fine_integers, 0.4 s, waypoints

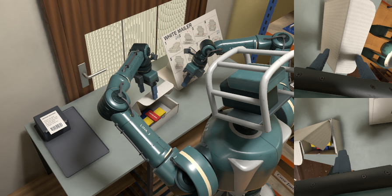R 450 -178 138, 15 39 -91, 19 -91 -36, 0. L 467 29 194, -18 -6 -98, -98 -10 18, 70. Base. Camera -208 584 1059, 54 -44 -72, -63 -78 1
44989,-17817,13811,-27292,-2172,-2558,0,46694,2908,19378,22151,-19870,-1363,7033,0,0,0

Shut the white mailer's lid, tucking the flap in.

44993,-17809,13864,-27285,-2166,-2565,23,47117,-37,19051,22217,-19810,-1897,7033,-1,3,3
